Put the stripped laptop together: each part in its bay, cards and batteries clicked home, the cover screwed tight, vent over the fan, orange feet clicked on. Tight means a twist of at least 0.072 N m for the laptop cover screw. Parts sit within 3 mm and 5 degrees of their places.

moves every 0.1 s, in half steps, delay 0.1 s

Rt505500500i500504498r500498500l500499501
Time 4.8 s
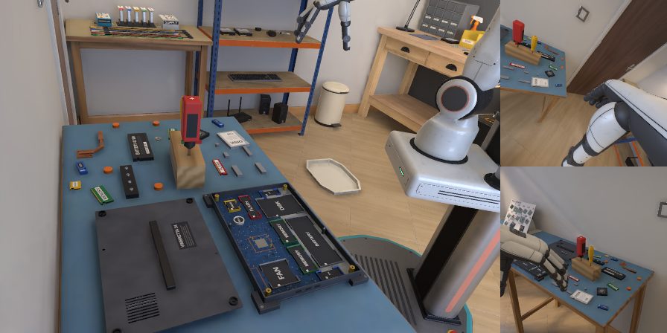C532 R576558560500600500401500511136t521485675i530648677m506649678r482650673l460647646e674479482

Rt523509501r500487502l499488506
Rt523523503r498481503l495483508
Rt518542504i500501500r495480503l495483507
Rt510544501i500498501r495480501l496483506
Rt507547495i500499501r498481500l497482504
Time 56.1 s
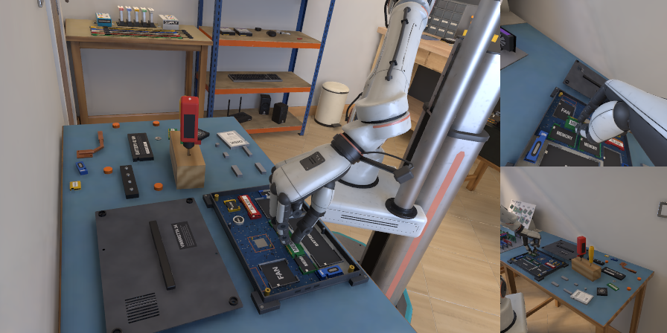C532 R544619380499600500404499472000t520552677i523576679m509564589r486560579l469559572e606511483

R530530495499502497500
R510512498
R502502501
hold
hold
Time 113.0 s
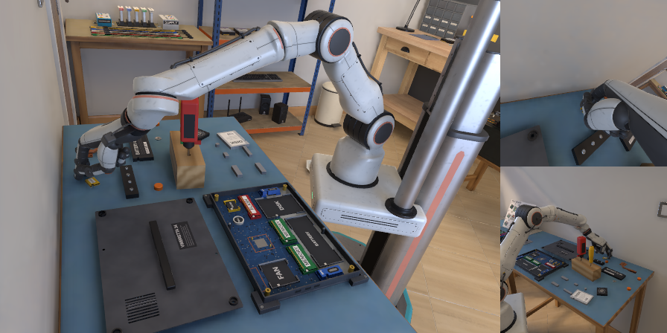C532 R436630423499600501411499545014t549614631i530650676m505648678r487546596l472548588e555536461

R504504502m502504501
R510504503m502505500
R515506501m503506499
R522504500m502505498
R529502501m501500498
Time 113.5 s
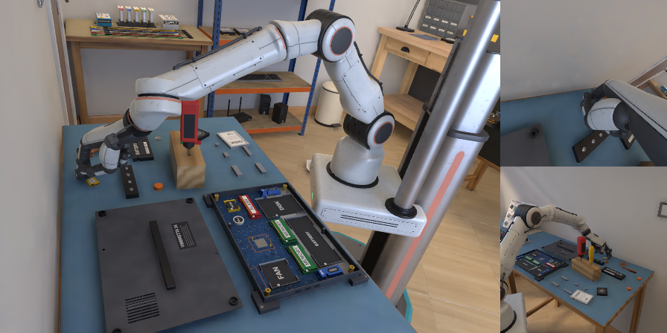C532 R437630423499600501411498545016t549614631i530650676m507652678r487546596l472548588e556535461

R526502502m498495499
R520500501i500504498m496489500
R510496503i500506497m495485502
R503492504i500508497m496484503
R501482503m498489504
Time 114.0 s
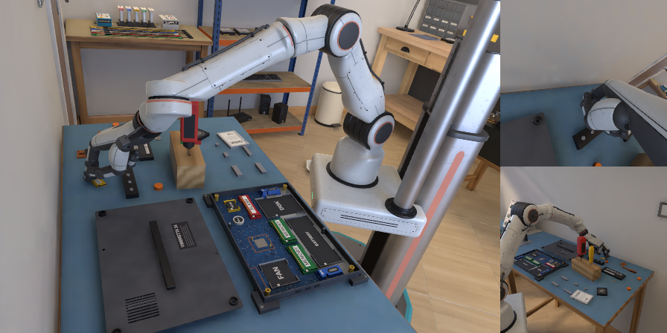C532 R442630422499600500411499545013t549614631i530650676m504647677r487546596l472548588e559532462

R504470502i500504498m501498503
R507458499i500499500m503509501
R513454496i500498501m503511498
R514454494
R514458494i500503499m501504498
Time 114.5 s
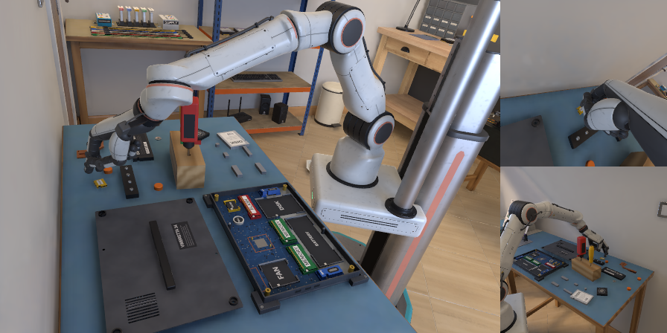C532 R443623422500600500411500545012t549614631i530650676m505645680r487546596l472548588e561530463

R511472497
hold
hold
R501498503
hold
hold
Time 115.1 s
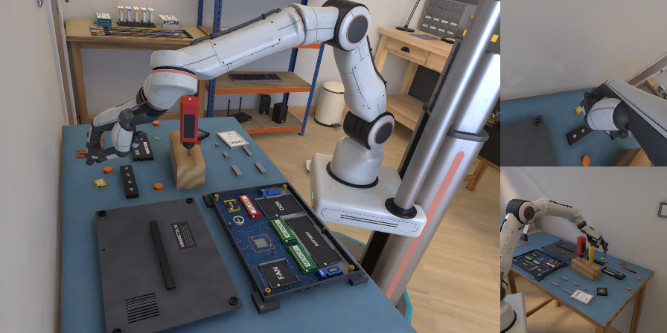C532 R445617421500600500411500545016t549614631i530653675m506649678r487546596l472548588e563529463

hold
R502496501
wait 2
R504498502
hold
Rt491446539i492469503m500434477r499507499l499505498
Rt476401547i492475503m503413428
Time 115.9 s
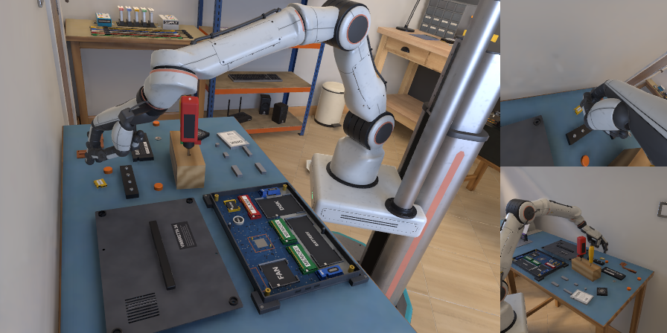C532 R445617421500600500411500545015t549613631i530652676m506647678r487546596l472548588e563529463

Rt476405539i493487501l500504499
Rt481432512i498510499r500502500l500502500
Rt492457499i500512500r500502500l500502500
Rt497472498i501511499r500502500
Rt499482497i500506499m500500499r500502500l500501499
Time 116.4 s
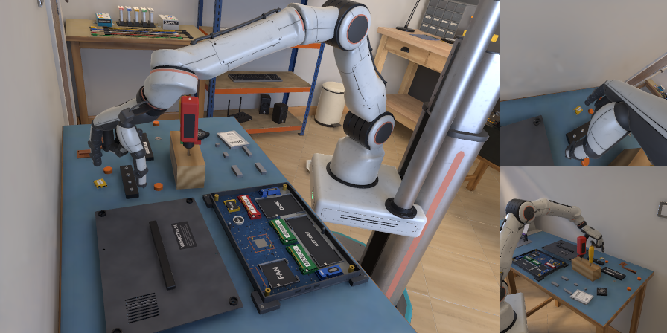C532 R445617421500600500411500545082t522497678i521640678m509562606r486554595l470554586e563529463

Rt500492498i500507498r500502500l500501499
hold
Rr499502499l500501499
hold
hold
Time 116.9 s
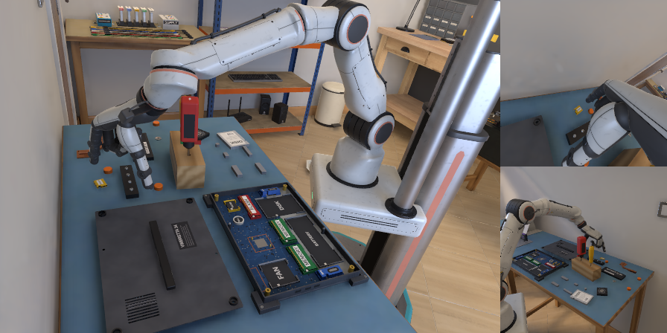C532 R445617421500600500411500545099t522484675i522648676m509562606r486557594l470556585e563529463

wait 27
R498490504t500509502i500490502
R495484504t500514502i500485502
R493484505500494500500t500516501i500483501
R492490507499490502500t500512500i500488500
R492492507499488502500t499510500i499489500
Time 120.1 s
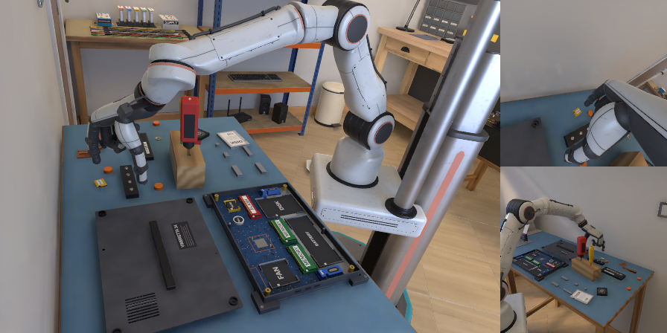C532 R444615422500600500409500542076t522500677i522631678m509562606r486557594l470556585e563529464

R492494507500486500500t499511500i499487500
R493496505500486500500t500512500i500488500
R492498507499486502500t500510500i500488500
R495498506499486502500t500509500i500488500
R495498506500486500500t500509500i500488500
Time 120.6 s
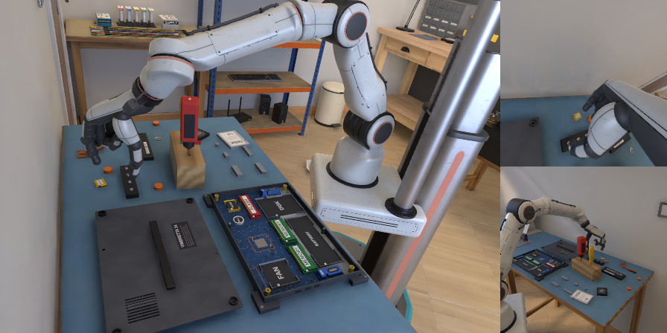C532 R441614423500600500405500531051t521515677i521613678m509562606r486557594l470556585e563528466

R494498504498486499500t500509500i500488500
R493498505497486501500t500510500i500488500
R495498506499486502500t500510500i500488500
R495498504499486502500t500511500i500487500
R495500504499486502500t500512500i501487500
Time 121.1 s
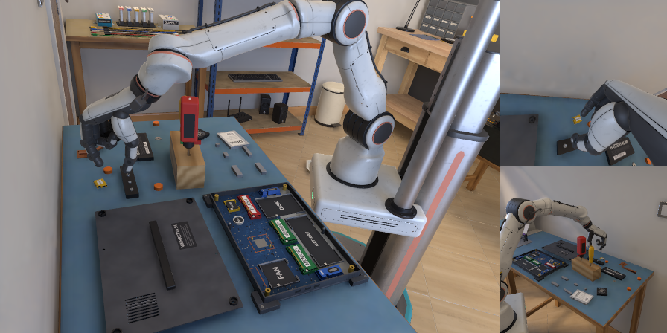C532 R439615424500600500402500517027t521530677i521595678m509562605r486557594l470556585e563527468

R496500507500486500500t500512500i501492500
R497498505500486500500t500512500i501494500
R496498503499486502500t500512500i500497500
R495500504499486502500t501509497i502488497m500500499r500500499l500500499
R495500506498486499500t500501500i500499500m500500501r501500500l501500500
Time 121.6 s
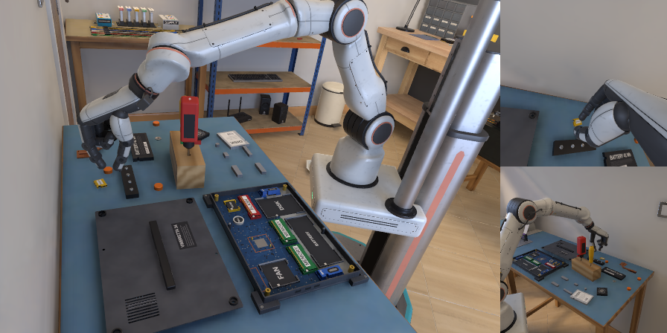C532 R438615425500600500400500504003t521548677i523583678m509562605r486557594l470556585e563526470

R495498504498486499500t500503499i500497499m500499500
R496500503500486500500t501514496i502489496m500500497r500501497l501500498
R497500505499486502500t500500501i500503500m500500499r499500500l500500501
R495500506499486502500t499498501m500500501l500500501
R495500504500486500500t499495502i498508502m500500502
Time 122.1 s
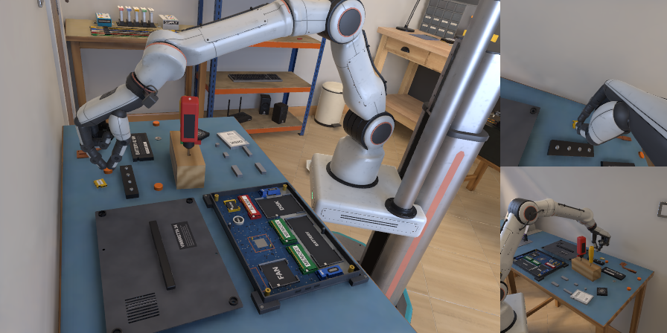C532 R436616426500600500400500491000t522554675i524576676m509562604r486557593l470556584e562527472

R496500503498486499500
R497500505498486499500
R496500507499486502500
R495502504499486502500
R495502504500486500500
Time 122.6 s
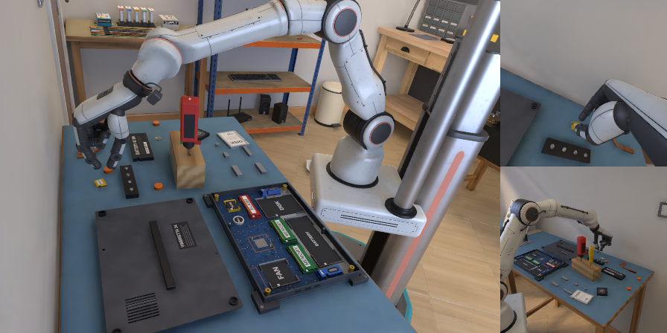C532 R434617426500600500403500477000t521551677i522582678m509562605r486557594l470556585e560527473

R495502504500486500500
R495500504497486501500
R495500504497486501500
R495500506500486500500
R495502504500486500500
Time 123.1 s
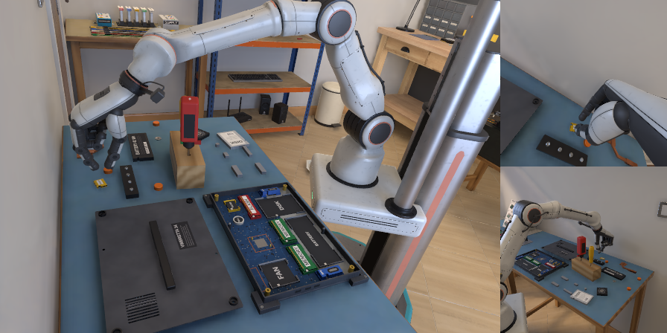C532 R433618427500600500407500464000t521551677i522582678m509562605r486557594l470556585e558529475

R495504506498486499500
R495504506497486501500
R493504505499488502500
R494506504500490500500
R495510506500492500500
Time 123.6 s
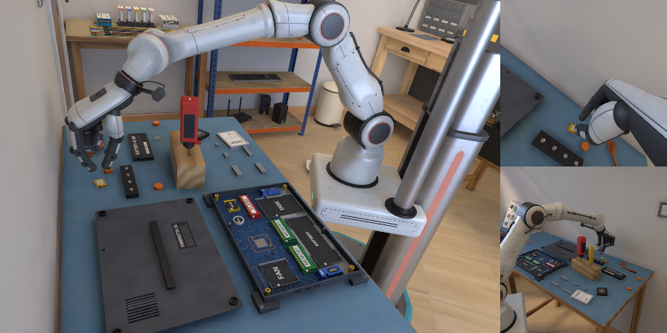C532 R431619428500600500412500453000t521551677i522582678m509562605r486557594l470556585e555531476

R495512506
R498510504
hold
R501500503
hold
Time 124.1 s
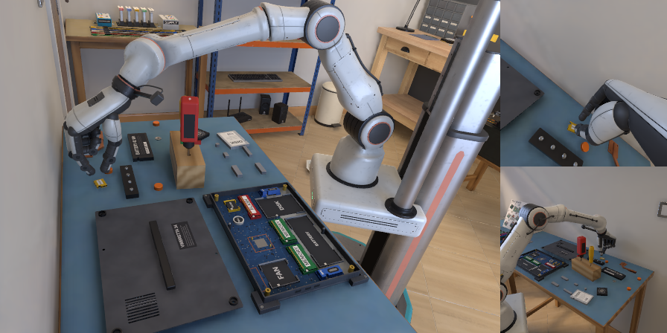C532 R429622429500600500413500450000t521551677i522582678m509562605r486557594l470556585e553532476

hold
R504516502
R504532500
R503536499
R502526501498498499500
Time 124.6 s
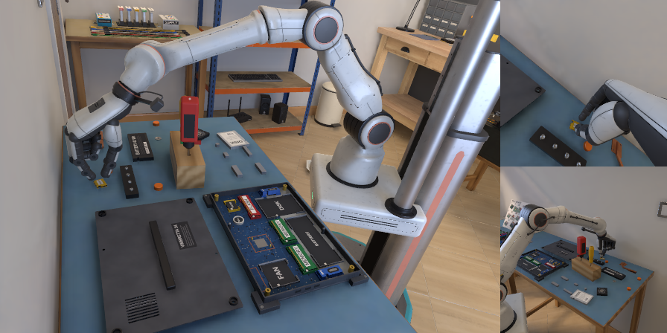C532 R429627429500600500413500450000t521551677i522582678m509562605r486557594l470556585e552533476

R503518504
R503512504500500500500
R502508501
hold
hold
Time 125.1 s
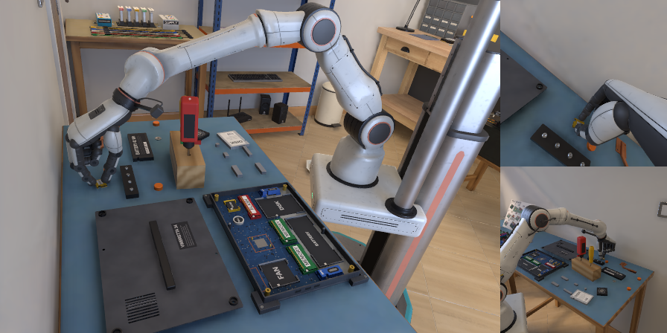C532 R429630429500600500413500450000t521551677i522582678m509562605r486557594l470556585e551534476

hold
Rt500505500i500496500
hold
Ri500496500
Rt500507500i500501500
Rt500507499
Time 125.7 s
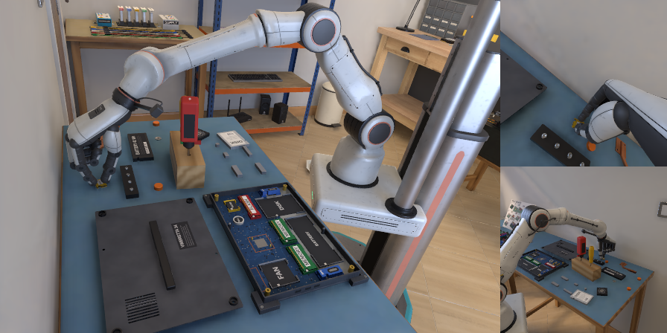C532 R429630429500600500413500450000t521552677i523580679m509562605r486557594l470556585e551534476

Rt500506499i500498500
Rt501509496i502489497m500500498r500500498l500500498
Rt502516494i503481494m500499495r500500496l501500496
Rt502522491i504475490r500500496
Ri504477491m500500495r500500496l501501496
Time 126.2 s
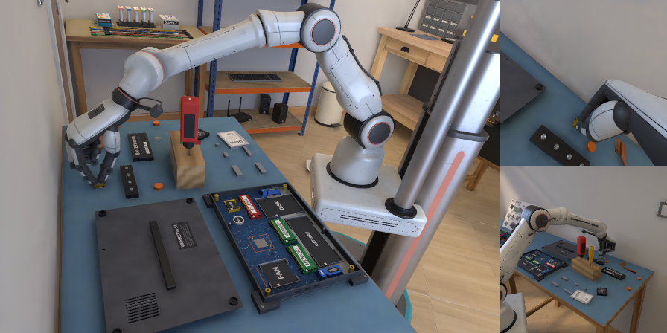C532 R429630428500600500413500450000t521558676i523578678m509561602r486557591l470556582e551534476

Rm500500495r500500496l501501496
Rr500501496
Rm500500496r500501496l500501497
Rm500500496r500501496l500501497
hold
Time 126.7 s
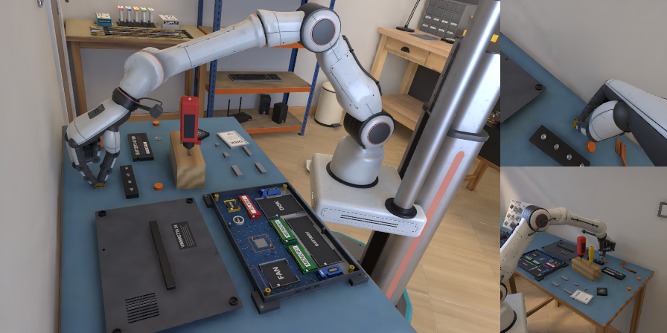C532 R429630428499600499413499450000t521558676i523577678m509561596r486557585l470557577e551534476

R512496499m500500496r500501496l500501497
R522472493501502498500
R539446482m500501497r500502497l500501497
R558428469500504500500
R579434464500508500500m500502498r499502499l500501499
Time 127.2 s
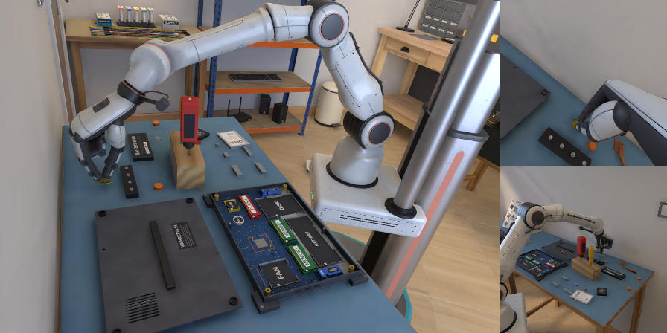C532 R435622426500600499413500451000t521557676i524577678m509562591r486559580l469559573e555531476

R592442462500510500500
R601454466501510498500
R606468473501508498500
R611484485501510498500
R614496493502510496500
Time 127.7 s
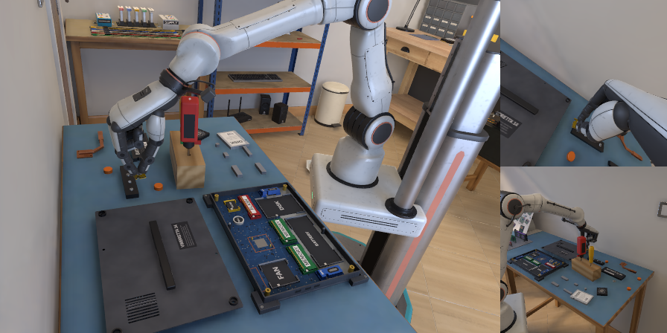C532 R460611417499600499409499459000t521557676i524577678m509564589r485560580l468560572e577518477

R615506499502510496500
R614514502501510498500
R612520506501510498500
R612524506502508496500
R605530506502508496500
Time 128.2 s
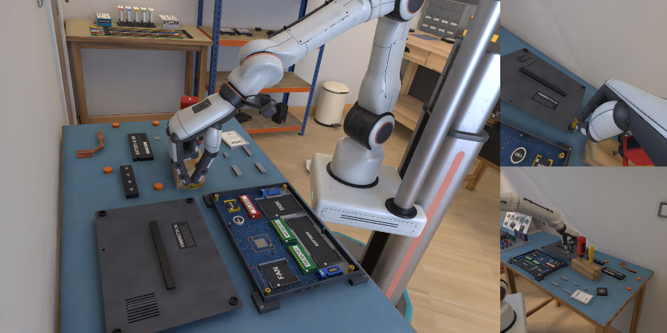C532 R490614416499600499405498469000t521557676i524577678m509564589r485560580l468560572e599511485

R596532506502506496500
R580534507500504496500
R558536505
R534530504501502498500
R513514502
